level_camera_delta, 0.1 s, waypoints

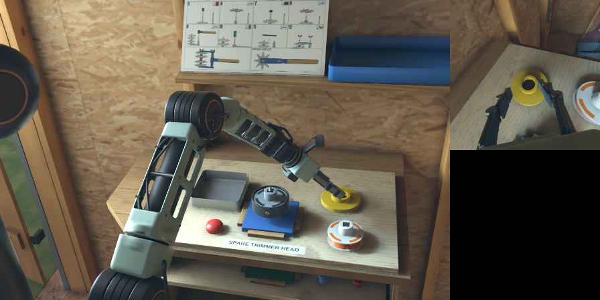R 232 861 1174, 61 74 26, 39 0 -92, 68. Camera 940, -4 52 85, 100 8 0

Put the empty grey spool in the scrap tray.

R480488494500501500497
